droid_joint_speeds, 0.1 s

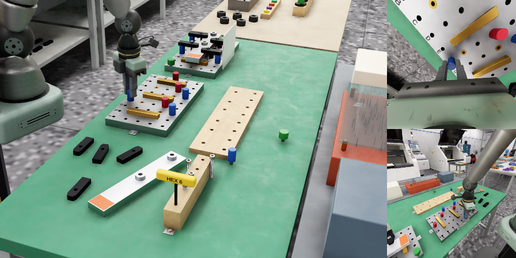R joints 32 16 -12 139 8 26 -40, 279 -220 873, 0 0 -100, -17 -98 0, 20. Torso joints 500. Base. Camera -693 -1235 1547, 68 53 -50, 63 -78 3

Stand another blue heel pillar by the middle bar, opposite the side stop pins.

[0.00, -0.02, 0.01, 0.06, 0.01, -0.11, -0.01, 0.69, -0.001, 0.000, 0.000, 0.00]
